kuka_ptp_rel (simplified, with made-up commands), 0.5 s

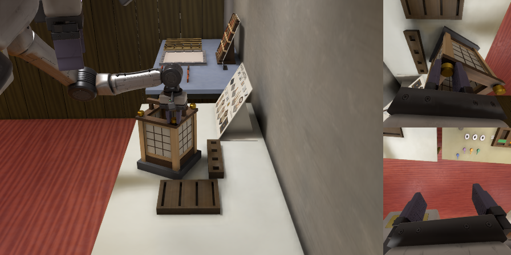R joints 109 57 -74 134 121 -105 78, 319 -227 689, 0 0 -100, 9 -100 0, 94. L joints 28 31 -20 81 37 -100 84, 542 369 267, 0 1 -100, -95 32 0, 26. Torso joints 574. Base. Camera 435 -863 854, 12 88 -45, 99 -15 -2

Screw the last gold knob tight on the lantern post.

L: PTP_REL {A1 4.26, A2 6.84, A3 -12.54, A4 0.12, A5 9.84, A6 6.34, A7 -57.42}
L: GRIP(15.4)
